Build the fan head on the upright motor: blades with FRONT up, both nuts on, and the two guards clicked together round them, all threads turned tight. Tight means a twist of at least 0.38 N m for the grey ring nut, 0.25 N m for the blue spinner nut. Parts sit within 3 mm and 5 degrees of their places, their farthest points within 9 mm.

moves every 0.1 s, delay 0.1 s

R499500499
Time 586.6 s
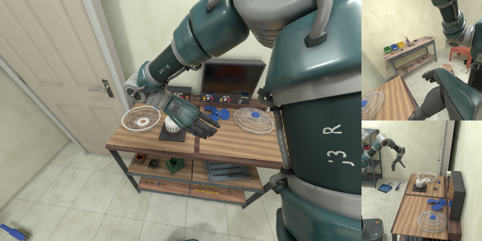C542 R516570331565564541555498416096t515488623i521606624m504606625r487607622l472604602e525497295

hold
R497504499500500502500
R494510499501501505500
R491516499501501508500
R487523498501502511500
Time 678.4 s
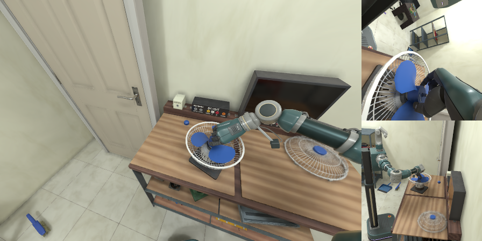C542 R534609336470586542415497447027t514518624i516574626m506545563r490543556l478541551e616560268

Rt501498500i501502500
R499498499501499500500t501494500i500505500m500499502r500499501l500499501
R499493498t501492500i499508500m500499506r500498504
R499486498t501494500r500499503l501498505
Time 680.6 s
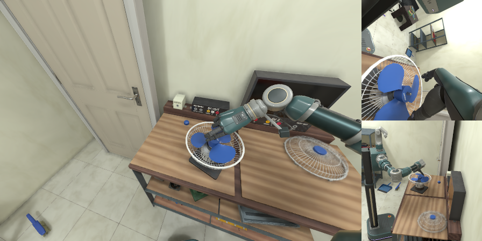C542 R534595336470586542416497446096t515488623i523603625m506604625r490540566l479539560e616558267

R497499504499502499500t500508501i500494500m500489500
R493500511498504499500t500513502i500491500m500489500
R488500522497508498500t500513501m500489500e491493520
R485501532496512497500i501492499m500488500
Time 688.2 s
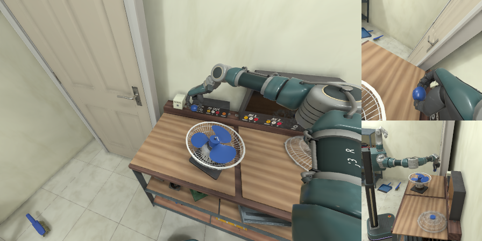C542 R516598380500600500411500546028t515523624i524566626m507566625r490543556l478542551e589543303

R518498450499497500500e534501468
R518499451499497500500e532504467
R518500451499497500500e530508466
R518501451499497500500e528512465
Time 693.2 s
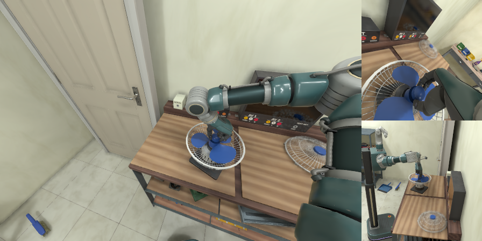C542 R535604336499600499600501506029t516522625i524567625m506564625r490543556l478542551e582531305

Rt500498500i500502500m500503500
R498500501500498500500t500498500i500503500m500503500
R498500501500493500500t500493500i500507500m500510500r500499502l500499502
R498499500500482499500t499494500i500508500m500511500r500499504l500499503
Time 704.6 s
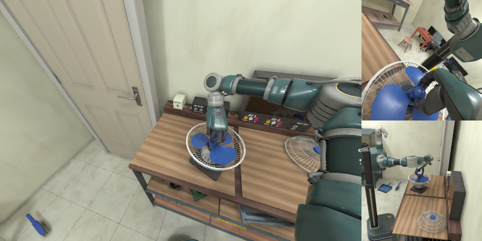C542 R534603336500600500487500401028t515524624i524567625m506567625r490540564l479539557e589541302

R498499499500550500500m500493498l500500498
R498499499500550500500r500500497l500500498
R498499499500550501500r500500497l500500498e530506467
R498499500500550501500
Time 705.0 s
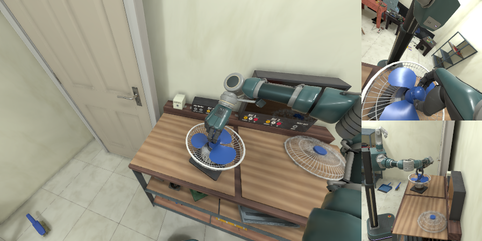C542 R534603336500600500422500437028t515523624i524567625m506566626r490540560l479540555e602545290

R498500500500550500500t500511498r500501497l500501498
R499500500500550500500e523507464
R499499500500548500500
R498499500500545500500r500501499l500501499
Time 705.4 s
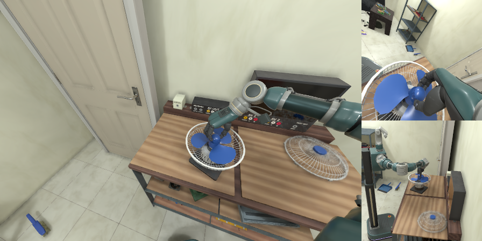C542 R534603336500600499400500507028t515523624i523567625m506566626r490541557l478541552e612547276

R498499500500543501500
R499499500500542501500
R499499500500541500500t501514497r499502499
R499500500500540499500t501515496i500496498m500493497e501506499
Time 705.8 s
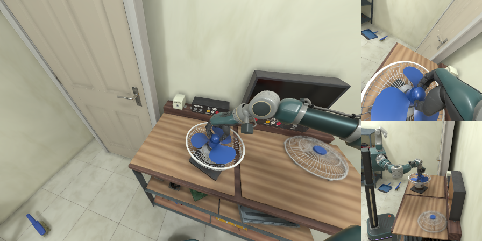C542 R533603337499600499424500566028t514523624i523566625m506566626r490541557l478541551e615550269

R499500500500541499500t502516496i500495498m500492497
R499499500500543500500e494502515
R499499500500546500500i499496499
R499499500500549499500t503516497
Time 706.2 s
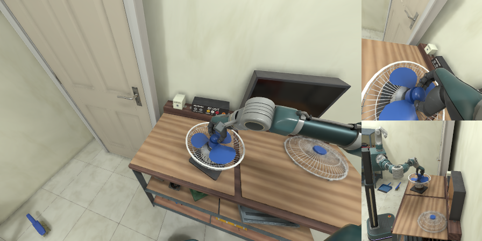C542 R534603337499600499477500597028t513523624i524565625m506566625r490543556l478542551e612550276

R499499500499551499500e473481542
R499499500499551499500e467478543
R499499500500551499500e463478541
R499499499500551499500
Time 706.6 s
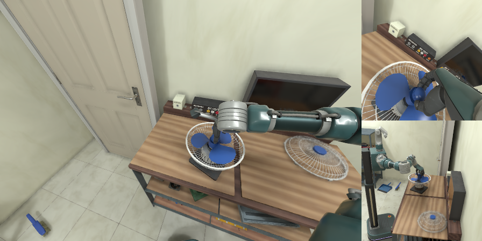C542 R534603337498600500550501587028t513523624i524565625m506566625r490543556l478541551e599541294

R499499499499551499500e462482531
R499499499498546499500e464475522
R499499499499538499500t505515496e472479514
R499499499499525499500
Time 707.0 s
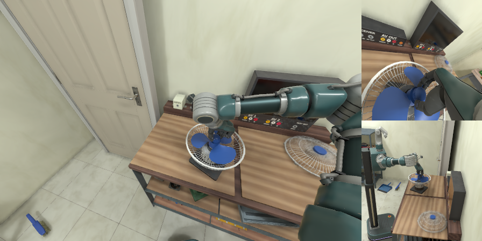C542 R535603337499600500594501534027t513524624i524566625m506567626r490543556l478541551e585533303

R499499499499511499500t505514497m499490496
hold
hold
Rt502510498i500497499m500493498
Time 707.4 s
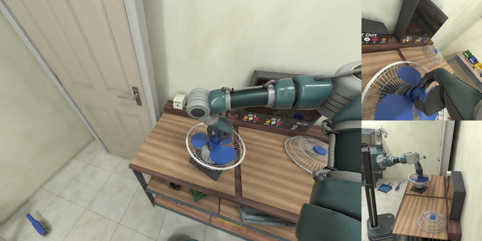C542 R535603337500600501598500519027t515524624i524566625m505566625r490543556l478541551e583532304

R499499499499499500500t500503500i500499500m500498500
Rt500499500i500501500m500501500
R499499499499499500500t500499500i500502500m500502500
Rt500499500i500502500m500502500
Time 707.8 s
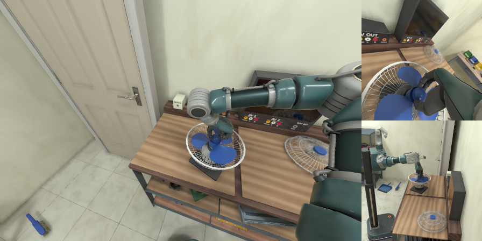C542 R535603337499600500598501520030t514522625i524567625m505568626r490543556l478541551e584532304

R499499499500496499500t500498500i500503500m500502500
R499499499500486499500t500494500i500506501m500508500r500499502l500500501
R499500498500474500500t501494500i500508501m501509500r500498504
R499500498500463500500r500499503l501498505e524502482
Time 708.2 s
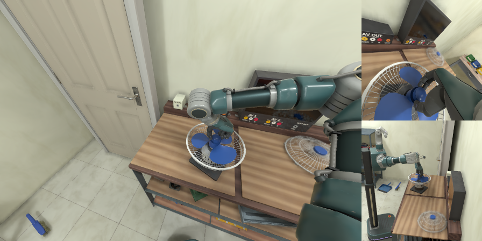C542 R535603337500600500594500535039t514518624i524572625m505573626r490542557l478542552e587533302

R499499499500454500500i500504500r500499506l501499503
R498499499500450500500l500499502
R498500499501450500500r500499505l501498503e540517462
R499500499501450500500r500500502
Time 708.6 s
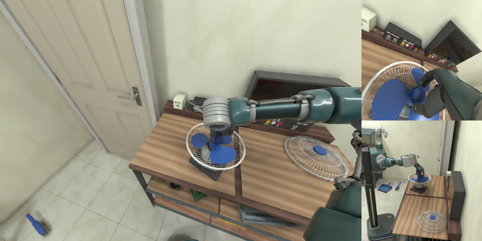C542 R534603337500600499550501586047t515515624i524577626m506578626r490540563l478540555e601537289

R498499499500450500500r500500502
R498499499500452500500t500501500l500500501
R499500499501454501500l500501501e522523464
R499500499501456501500
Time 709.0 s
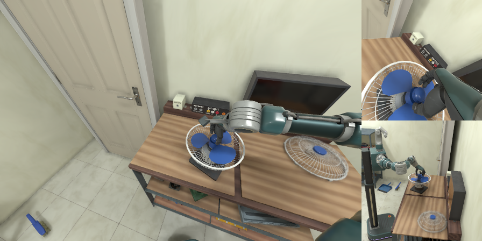C542 R534603337501600499479501598047t515516624i524577626m506578626r490540566l479538558e613547273

R499499499500458501500l500501501
R499499499500460501500
R499500499500460501500
R499500499501459500500e497505508
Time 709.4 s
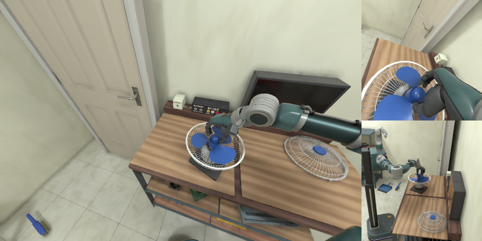C542 R533603337500600499426500567047t515516625i524577626m506578626r490540566l478539559e615551270

R499500499501457500500
R499499498500455500500
R499499498500453500500
R498499497500451500500
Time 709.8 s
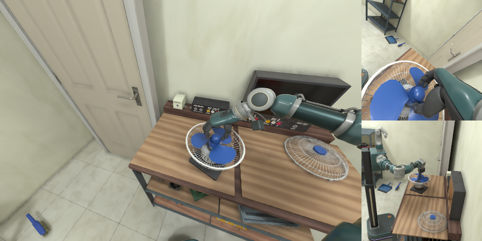C542 R534603337500600500400500508047t515516625i524577626m506578626r490540566l478539559e611550279

R499499497501450500500
R499500498501450500500e474495536
R499500498500449500500
R499499498500449499500e470494533
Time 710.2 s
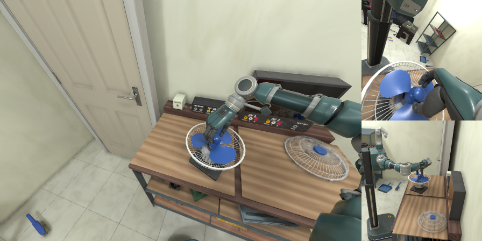C542 R534603336499600500422499438047t515516625i524577626m506578626r490540566l478539559e600548294

R500500498501450499500e469492530
R500500498501450499500e471492525
R500499499500449499500
R500499499501450499500t500501500i500499500m500498500e475490517
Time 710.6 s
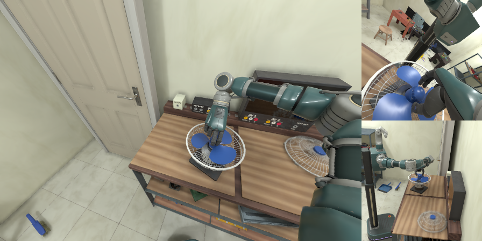C542 R534603336499600500487500401047t515516625i524577626m506578626r490540566l478539559e588546305

R500500499501455499500t500505500i500494500m500494500e479483511
R501499499501463499500
R500500499500476499500t500505500i500494500m500494500
R500500499500490500500t500504500i500494500m500494500
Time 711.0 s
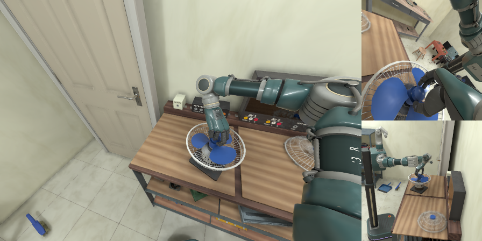C542 R535603336500600500547500412037t515520625i524572626m506573626r490540566l478539559e582542308

Rt500504500i500494500m500494500
R499499499t500505500i500494500m500494500
Rt500501499i500498499m500498499
Rt501507499i499497499m500497498r500500499l501500499
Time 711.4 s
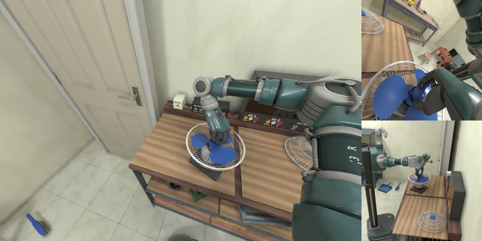C542 R535603336499600500551500414030t515522625i524567626m506567626r490540566l478539559e582542308

R499500499500508500500t501512497i499494498m500494497r500500497l501500497
R499500499500521500500t501515496i499492498m500493497e504499497
R499499499500534500500t501514497r500500497l501500497
R498499498500544500500t502514497i499492498m499492498r500500497l501500498
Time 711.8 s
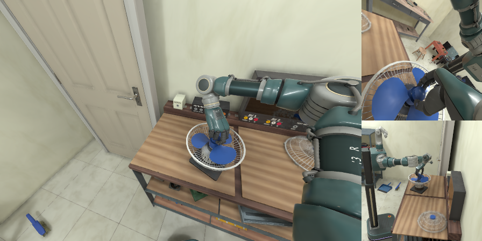C542 R535603336500600500524500403028t514524624i524567625m507567625r490540563l479539556e584542307

R498499498500549500500l500500498e522505485
R499499499500550500500r500500497l500500498
R498499499500550500500e528504476
R498500499500550500500i498492498m500494498r500501497l500501498
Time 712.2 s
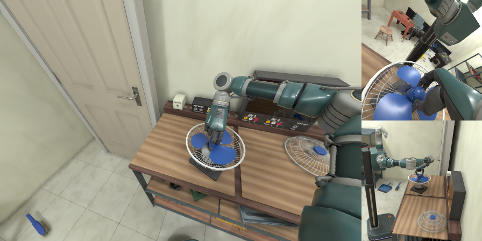C542 R534603336500600500451500413027t515524624i525566625m506566625r490540560l479539554e594544299

R498499499500550500500e530506469
R498499499500551500500
R498499499500551500500r500501498l500501499e528506463
R499499500501550501500
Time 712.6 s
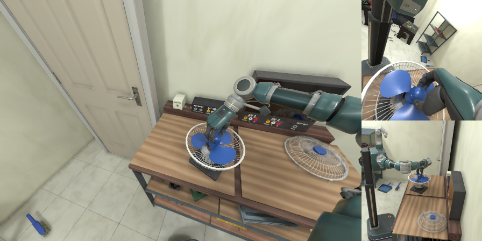C542 R533603336501600499404500471027t515524624i524566625m506566625r490541557l478541552e606546285

R498499500501548501500
R498499500500546500500t501515497r500501499l500501499e516507471
R498500500500544500500
R498499500500542501500
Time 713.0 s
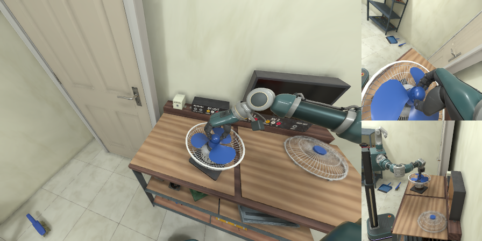C542 R533603337501600500408501539027t515523624i524566625m506565625r490542556l478542551e614549272

R499499500500540501500
R499500500500539500500e503506494
R499500500500540499500
R499499500499542500500e496501510
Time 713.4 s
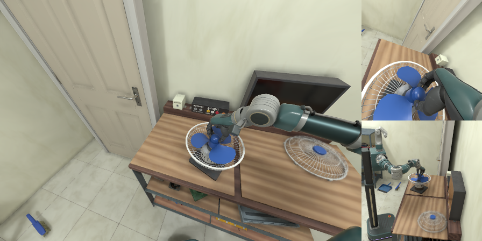C542 R533603337500600500446500584027t514523624i524565625m506565625r490542556l478542551e615551270

R499500500499544500500
R499500500500546499500t504516496r499501500
R499500500500549499500e477479537
R499500500500551499500
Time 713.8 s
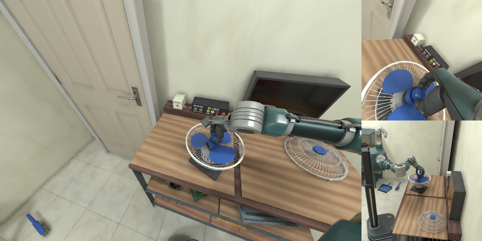C542 R534603337498600500512500599027t513523624i524565625m506565625r490543556l478542551e608546282

R499499500499551499500
R499499500499551499500e461484541
R499499500499551499500
R499499499499550498500t506516497e463483529
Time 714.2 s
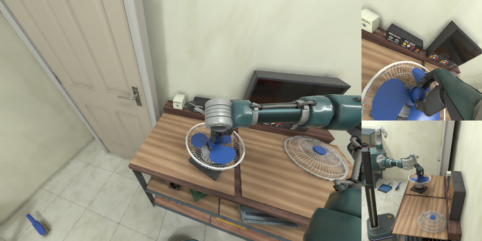C542 R534603337498600500577501564027t513523624i524565625m506566625r489543556l478542551e593539299

R499499499499543499500e467477519
R499499499499534499500e474481512
R499499499499519499500
R499499500499507499500
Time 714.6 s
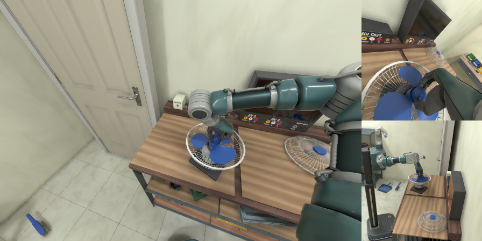C542 R535603337499600500598500520027t514524624i524566625m506566625r489543556l478542551e583532304

hold
hold
Rt503508499i499496499m500497499
R499499500500499500500t499500500i500499500m500499500
Rt500499500i500501500m500501500
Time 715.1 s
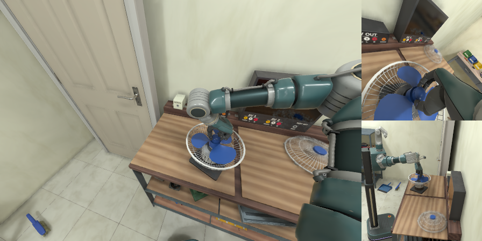C542 R535603337499600500598500519028t514523625i523566625m505566625r489543556l478542551e583532304

R498499500499498499500t500499500i500502500m500502500
Rt501499500i500503500m500503500
R499500499500497500500t501498500i500503500m500503500
R499500498500487500500t501492500i500509500m500509500r500498503l501498502
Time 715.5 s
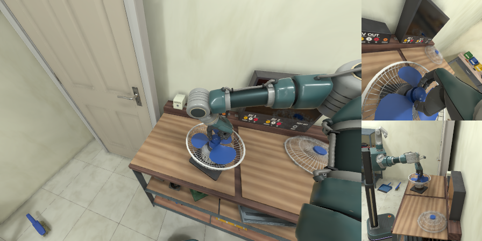C542 R535603337500600500598500522033t513521625i524569626m505570626r489543556l478542551e584532304

R499499498500474500500t501494500m501511499r501497504l500499503
R499499499500462500500i500506500m501507500r500498506l501498506e522502482
R499499499500454499500t501500500m501501500l500499504
R499499499501451500500r500500503
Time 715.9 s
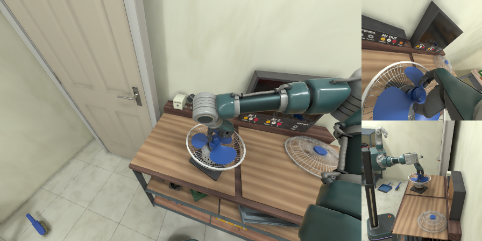C542 R534603337499600499579501562048t514515625i524577626m506579625r490540561l478540555e593533297

R499500498500450500500r500500502l500500502e542517461
R499500498500450500500r500500502
R498500499501450500500r500500502l501500502
R498500499501451500500r500500502
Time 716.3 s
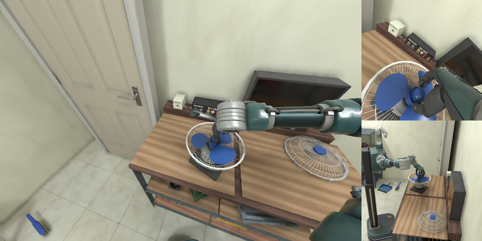C542 R534603337500600499515501599047t515516625i524577626m507578626r490540564l478540558e609542280

R499499499500453501500e521522465
R499499499500456501500r500500501l500500501
R498499499501459501500
R499500499501460501500
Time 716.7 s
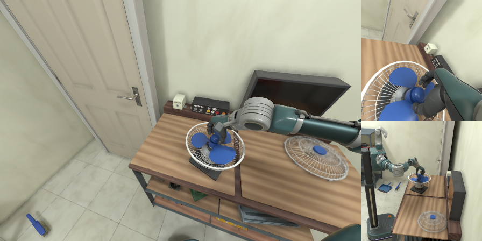C542 R533603337500600499448501586047t515516625i524577626m507578626r490540566l478539559e615549270

R500500499500460500500
R500500499500460500500e498508508
R499499499500457500500
R499500498500454500500
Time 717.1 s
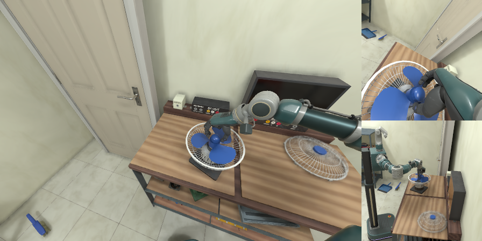C542 R534604337500600499409501541047t515516625i524577626m507578626r490540566l478539560e614552273

R498499498501451500500
R498499497501450500500
R499499498500449500500
R499500498500449500500
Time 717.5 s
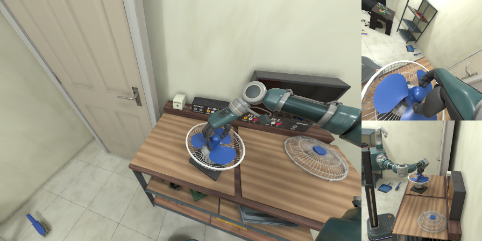C542 R534604336500600500405500469047t515516625i524577626m507578626r490540566l478539560e606551287

R499500498500449500500e472496534
R500500498500450500500
R500499498501450499500e470490528
R500499498501450499500
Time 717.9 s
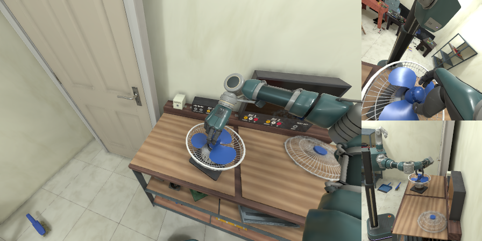C542 R534603336499600499452499412047t515516625i524577626m507578626r490540566l478539560e594548300

R500499499501449499500e473493521
R500501499501450499500t500502500i500499500m500498500e474486517
R500500499501456499500t500506500i500495500m500494500e478478511
R500498499501464499500e483482507
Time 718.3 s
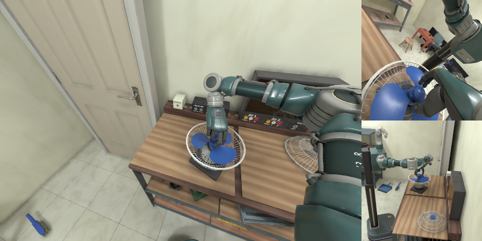C542 R534603336499600500525500403045t515517625i524577626m507577626r490540566l478539560e583542307

R500499499500477499500t500505500i500494500m500494500
Rt500505500i500494500m500494500
Rt500505500i500494500m500494500
Rt500502500i500494500m500494500
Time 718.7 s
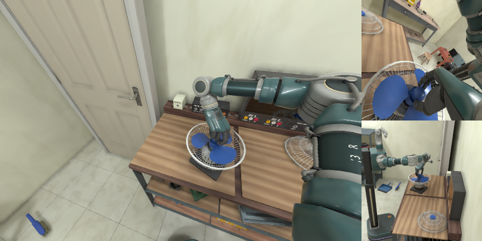C542 R535603336500600499551500414031t515523625i524569626m507569626r490540566l478539560e581540308

Rt501503499i500498499m500498499
Rt501509498i499497499m500496498r500500499l501500499
R498500499500509500500t502515496i499495498m499494497r500500497l501500497
R499499499500522500500t501516496i499493498m499493497e505500497
